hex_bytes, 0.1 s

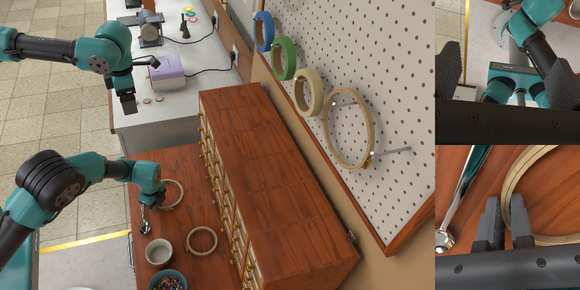R -230 1060 672, 0 100 0, 51 0 86, 11. L -262 619 756, 0 100 0, 33 0 -94, 94. Camera 1072, 0 73 68, 100 -1 0

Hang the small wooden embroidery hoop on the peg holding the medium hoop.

8027FF79A800800800FFF800800800800800800000
